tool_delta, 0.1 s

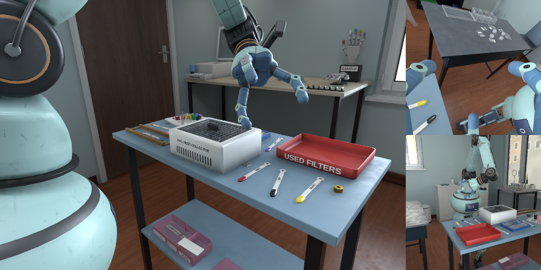R 111 96 447, 5 47 -88, -100 4 -4, 109, tips 0 -65 147, 53 31 147, -53 31 147. Base. Camera 311, -1 33 94, 100 4 0

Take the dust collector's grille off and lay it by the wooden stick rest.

R484509475493487510482t500507500i490494500m510494500
